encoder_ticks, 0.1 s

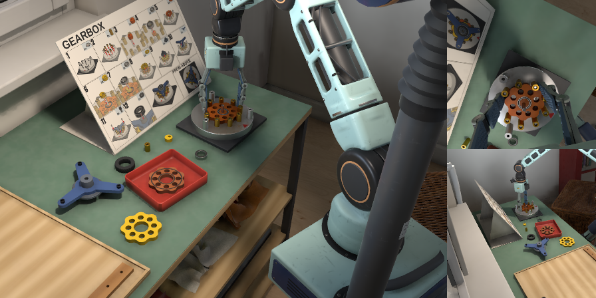R joints 9 46 -6 80 5 54 16, 602 -127 54, 0 1 -100, -53 -85 -1, 80. Torso joints 271. Base. Camera -346 660 903, 59 -50 -63, -62 -78 4
2152,2572,1985,2959,2109,2664,2227,80,271,0,0,2048

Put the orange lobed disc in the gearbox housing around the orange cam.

2152,2572,1985,2958,2109,2664,2227,94,271,0,0,2048
